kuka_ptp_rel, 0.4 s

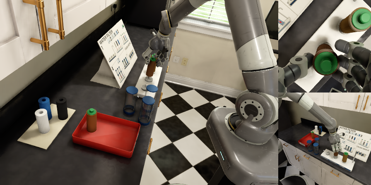R joints 57 34 -12 99 2 39 71, 318 -583 1079, 10 -24 -97, -91 -41 0, 38, tips 0 -30 176, 30 26 178, 0 31 179, -30 25 178. Torso joints 890. Camera 518 470 1640, -12 -79 -60, -99 4 14

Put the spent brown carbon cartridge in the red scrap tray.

PTP_REL {A1 -8.19, A2 -4.86, A3 -1.43, A4 3.00, A5 -4.48, A6 2.06, A7 9.41}
GRIP(23.8)
SET_thumb({thumb_x 0.0, thumb_y -2.9, thumb_z -0.1})
SET_index({index_x 0.0, index_y 1.4, index_z -0.2})
SET_middle({middle_x 0.0, middle_y 1.5, middle_z 0.3})
SET_ring({ring_x 0.0, ring_y 1.1, ring_z -0.3})
